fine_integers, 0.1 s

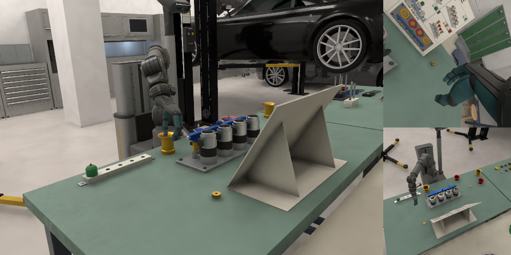R 441 -301 155, -2 -19 -98, 99 -11 0, 36, tips 13 15 104, 18 63 106, 4 64 106. Base. Camera 1092 -856 419, -68 68 -28, 71 70 -4
44063,-30128,15507,22367,20071,-2073,3570,1278,1520,10447,1807,6308,10579,352,6391,10568,0,0,0

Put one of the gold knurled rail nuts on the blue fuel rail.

50613,-29547,11706,24442,18503,-1345,3564,1289,1493,10448,1798,6237,10546,355,6399,10564,-2,-5,1
